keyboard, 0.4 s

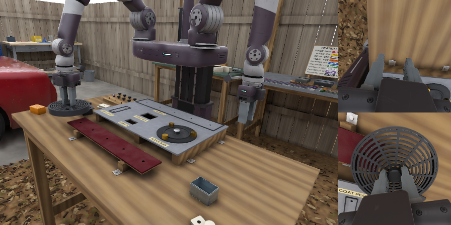R -414 301 887, -1 100 1, -98 -1 20, 26. L 290 279 729, 0 100 0, -73 0 -69, 38. Base. Camera 413, 2 35 94, 100 -5 0

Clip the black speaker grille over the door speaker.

R> d90 r5 s28 q14 x26
